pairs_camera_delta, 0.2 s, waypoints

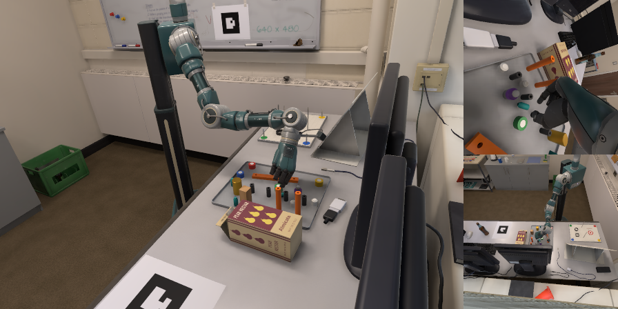R 174 98 1050, -20 79 58, -15 56 -81, 9, tips 15 28 124, 16 60 124, 6 44 74, -10 41 65, -21 40 59. Base. Camera 1420, -10 -87 -49

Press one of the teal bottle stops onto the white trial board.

position x=+0 y=+3 z=+1 rotation rx=+0.8 ry=+2.0 rz=+2.5 grip=+4 thumb thumb_x=+0 thumb_y=-2 thumb_z=+1 index index_x=-1 index_y=+7 index_z=+1 middle middle_x=+0 middle_y=+0 middle_z=+0 ring ring_x=+0 ring_y=+0 ring_z=+1 little little_x=+0 little_y=+0 little_z=+0 | base forward=+0 left=+0 turn_left=+0.0
